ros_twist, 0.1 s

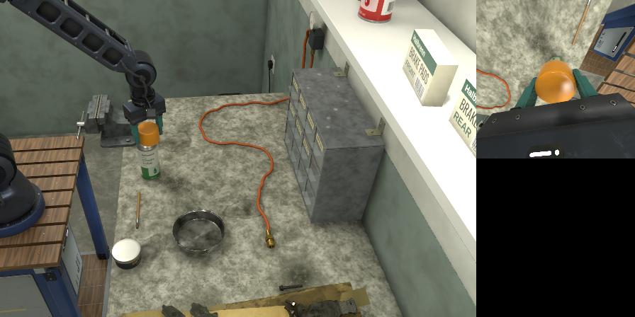R 569 13 193, 0 0 -100, -87 -50 0, 65. Camera 680 -1052 1028, 11 74 -66, 99 -13 3

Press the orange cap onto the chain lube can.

twist: {linear: {x: -0.034, y: 0.086, z: -0.070}, angular: {x: 0.00, y: 0.00, z: 0.00}}
gripper: {position: 0.055}
